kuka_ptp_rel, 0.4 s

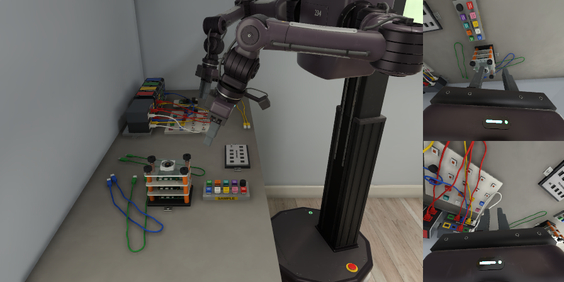R joints 86 68 -95 118 -66 -13 115, 469 -244 161, 28 12 -95, -38 92 1, 17. L joints 94 66 -88 100 -72 -1 97, 555 293 249, 34 -17 -93, 47 88 1, 40. Torso joints 779. Base. Camera 712 1038 640, -18 -86 -47, -97 22 -3

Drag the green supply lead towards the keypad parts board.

R: PTP_REL {A1 1.05, A2 -17.97, A3 -0.68, A4 -3.81, A5 -2.71, A6 -4.28, A7 15.28}
L: PTP_REL {A1 0.17, A2 0.08, A3 0.10, A4 0.16, A5 -0.22, A6 0.07, A7 0.11}
SET_torso({t1 -1.4})
